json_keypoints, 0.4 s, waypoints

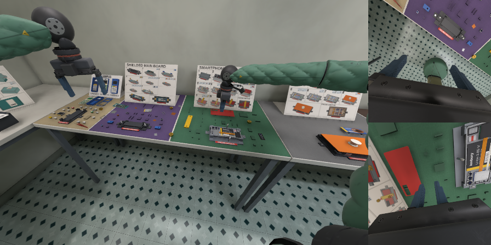R 755 -361 83, 0 0 -100, -94 34 0, 25. L 670 284 278, 0 0 -100, 0 -100 0, 110. Base. Camera 147 -15 486, 78 -14 -62, -17 -98 0
{"right": {"points": [755.5, -361.6, 202.9, 776.0, -369.2, 82.8, 733.8, -353.7, 83.0]}, "left": {"points": [670.2, 284.0, 398.1, 669.9, 219.2, 278.0, 669.8, 349.2, 278.2]}, "base": [0.0, 0.0, 0.000]}

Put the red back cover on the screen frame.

{"right": {"points": [760.6, -364.9, 201.2, 799.1, -378.6, 81.1, 722.1, -350.3, 81.2]}, "left": {"points": [669.5, 284.2, 398.7, 669.3, 219.3, 278.6, 669.3, 349.3, 278.7]}}
